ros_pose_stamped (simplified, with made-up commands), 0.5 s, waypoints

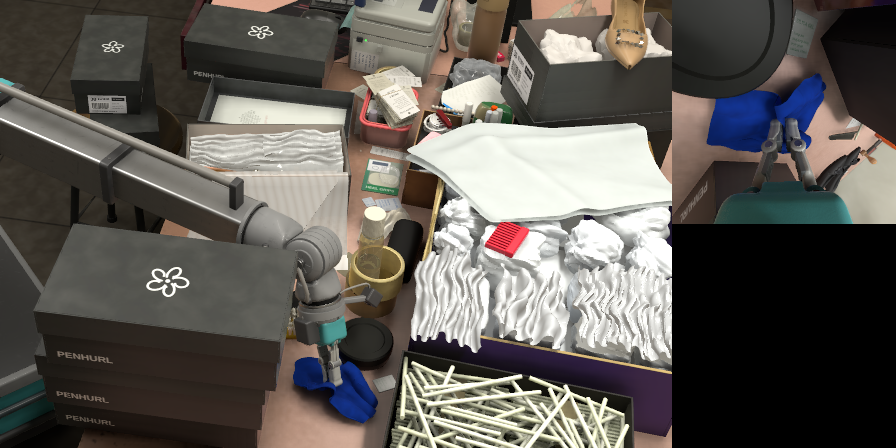R 963 362 784, 47 -10 -88, 88 8 47, 2. Camera 1658 -247 1913, -57 48 -67, 59 80 7
pose: {position: {x: 0.9628, y: 0.3624, z: 0.7836}, orientation: {x: 0.667, y: 0.703, z: 0.131, w: 0.211}}
gripper: {position: 0.0023}

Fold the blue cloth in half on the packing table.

pose: {position: {x: 0.9757, y: 0.3544, z: 0.8275}, orientation: {x: 0.671, y: 0.614, z: 0.255, w: 0.329}}
gripper: {position: 0.0050}
